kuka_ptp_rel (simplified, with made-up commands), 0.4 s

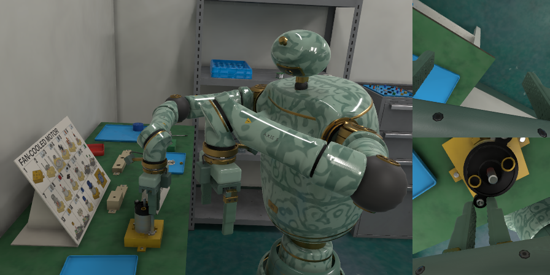R joints 98 11 -90 79 -128 107 68, 543 -15 119, 0 -1 -100, -56 -83 0, 15. L joints 116 58 -86 108 148 -128 98, 480 287 269, 0 0 -100, 0 100 0, 110. Torso joints 234. Base. Camera 749 907 672, -34 -88 -33, -94 34 5

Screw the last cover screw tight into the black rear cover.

R: PTP_REL {A1 -0.16, A2 0.07, A3 -0.06, A4 -0.09, A5 0.04, A6 -0.12, A7 -0.11}
R: GRIP(0.0)
L: PTP_REL {A1 -0.02, A2 -0.05, A3 0.00, A4 -0.08, A5 -0.01, A6 -0.01, A7 -0.03}
